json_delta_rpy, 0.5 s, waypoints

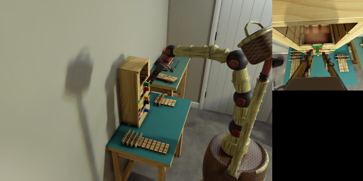R 686 30 394, 47 15 -87, 28 -96 -1, 34. Base. Camera -131 1192 1268, 53 -64 -56, -78 -62 -3

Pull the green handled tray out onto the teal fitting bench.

{"arm": {"position": {"x": 19.9, "y": 6.1, "z": -35.3}, "rotation": {"roll": -0.1, "pitch": 0.2, "yaw": 0.0}, "grip": 0.00}, "base": {"forward": -0.2, "left": 0.2, "turn_left": 0.0}}
